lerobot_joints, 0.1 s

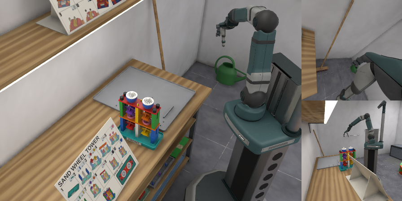R joints 105 9 110 24 -1, -65 -515 362, -1 0 -100, -24 -97 0, 96, tips 15 -12 123, 21 102 125, 4 106 125. Torso joints 674. Base. Camera 942 888 1332, -29 -70 -66, -93 35 3
{"j1.pos": 105.2, "j2.pos": 8.5, "j3.pos": 110.1, "j4.pos": 24.3, "j5.pos": -1.4, "grip.pos": 100, "thumb_x.pos": 14.7, "thumb_y.pos": -11.9, "thumb_z.pos": 122.9, "index_x.pos": 21.1, "index_y.pos": 102.3, "index_z.pos": 125.3, "middle_x.pos": 4.0, "middle_y.pos": 106.0, "middle_z.pos": 125.2, "t1.pos": 674.1, "forward.pos": 0.0, "left.pos": 0.0, "turn_left.pos": 0.0}

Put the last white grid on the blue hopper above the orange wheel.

{"j1.pos": 105.3, "j2.pos": 8.5, "j3.pos": 110.2, "j4.pos": 24.2, "j5.pos": -1.5, "grip.pos": 100, "thumb_x.pos": 14.8, "thumb_y.pos": -12.0, "thumb_z.pos": 122.8, "index_x.pos": 21.2, "index_y.pos": 105.6, "index_z.pos": 123.5, "middle_x.pos": 4.1, "middle_y.pos": 106.2, "middle_z.pos": 125.2, "t1.pos": 674.1, "forward.pos": 0.3, "left.pos": 0.0, "turn_left.pos": -2.6}
